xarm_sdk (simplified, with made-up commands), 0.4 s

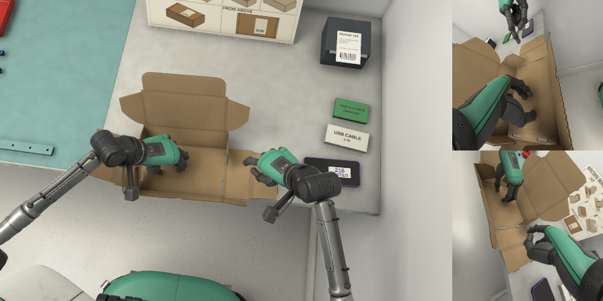R 441 -221 873, -1 -2 -100, 70 72 -2, 0, tips 32 78 94, 29 110 121, 5 40 64, -10 37 59, -22 38 54. L 449 22 817, 0 0 -100, -45 89 0, 31, tips 15 -24 124, 24 -70 125, 6 -69 124, -10 -40 65, -21 -39 58. Base. Camera 148 -140 1829, 34 2 -94, 14 -99 3
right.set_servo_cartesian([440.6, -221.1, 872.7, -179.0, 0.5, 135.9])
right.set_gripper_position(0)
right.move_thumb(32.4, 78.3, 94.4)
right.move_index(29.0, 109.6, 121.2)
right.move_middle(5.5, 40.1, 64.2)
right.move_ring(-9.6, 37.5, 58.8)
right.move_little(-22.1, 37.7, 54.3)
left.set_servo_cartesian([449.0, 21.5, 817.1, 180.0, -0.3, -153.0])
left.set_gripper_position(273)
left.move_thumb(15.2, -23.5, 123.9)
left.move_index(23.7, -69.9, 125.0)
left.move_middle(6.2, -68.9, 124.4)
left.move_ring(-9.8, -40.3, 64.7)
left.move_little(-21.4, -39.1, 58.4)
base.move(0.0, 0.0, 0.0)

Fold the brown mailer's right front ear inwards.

right.set_servo_cartesian([357.6, -252.2, 847.4, -185.0, 0.2, 135.0])
right.move_thumb(32.4, 78.0, 95.2)
right.move_index(29.1, 109.7, 121.1)
right.move_middle(5.4, 40.1, 64.1)
right.move_ring(-9.7, 37.7, 59.1)
right.move_little(-22.1, 37.7, 54.5)
left.set_servo_cartesian([446.9, 23.0, 806.8, 179.5, -0.4, -152.9])
left.set_gripper_position(188)
left.move_thumb(15.5, -28.1, 123.9)
left.move_index(23.4, -68.2, 125.2)
left.move_middle(6.2, -68.0, 124.9)
left.move_ring(-9.8, -40.2, 62.3)
left.move_little(-20.4, -39.1, 56.0)
base.move(0.2, 0.0, 0.0)
